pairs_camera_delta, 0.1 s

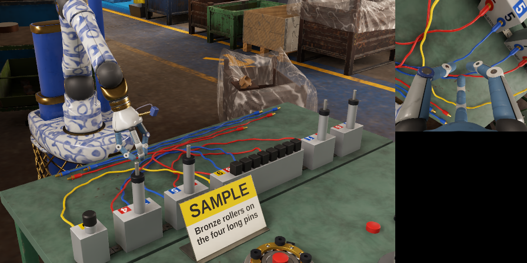R -175 68 1415, 30 92 27, -59 40 -70, 24, tips 0 -20 147, 17 10 147, -18 10 147. Base. Camera 764, -1 -91 -40

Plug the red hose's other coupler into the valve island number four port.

position x=+30 y=-13 z=+42 rotation rx=+0.0 ry=-6.6 rz=-2.4 grip=-1 thumb thumb_x=+0 thumb_y=+0 thumb_z=+0 index index_x=+0 index_y=+0 index_z=+0 middle middle_x=+0 middle_y=+0 middle_z=+0 | base forward=+0 left=+0 turn_left=+0.0
